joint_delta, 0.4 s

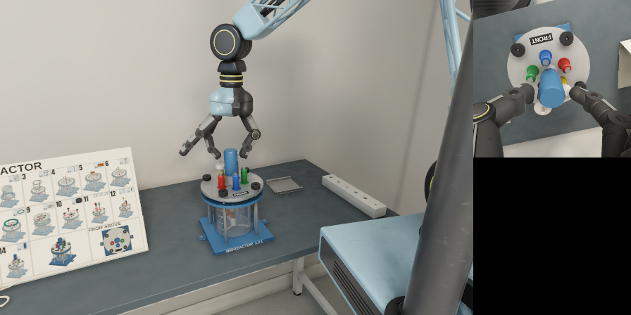R joints 7 17 56 116 -15 53 -29, 459 366 261, 1 6 -100, 9 99 6, 49, tips 0 -37 176, 30 124 157, 0 35 178, -30 120 161. Torso joints 452. Base. Camera -278 473 535, 92 -15 -37, -18 -98 -4

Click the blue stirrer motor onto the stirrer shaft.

R539435529456571579446521t500490500i500500500m500510500r500504496 B500500500
